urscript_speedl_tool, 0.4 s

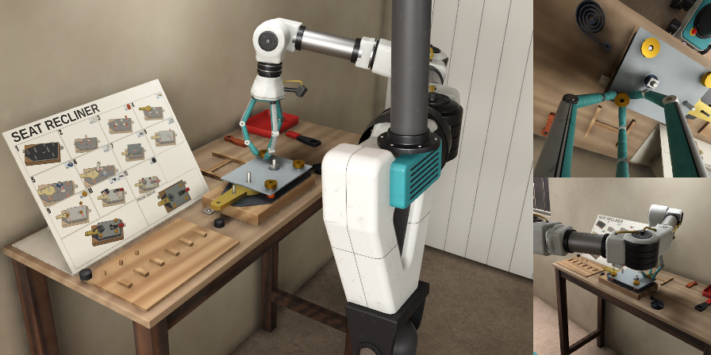R 1 638 1444, -5 100 -3, -61 -5 -79, 24, tips 0 -18 199, 15 10 199, -15 9 199. Base. Camera 708, 0 44 90, 100 -1 0

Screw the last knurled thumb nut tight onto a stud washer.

speedl(in_tool([0.000, -0.001, -0.002, 0.04, -0.08, 1.56]), a=5)
rq_move(243)
set_thumb([0.000, 0.005, -0.002])
set_index([-0.007, -0.005, -0.003])
set_middle([0.007, -0.005, -0.002])
set_base([0.000, 0.000, 0.000])
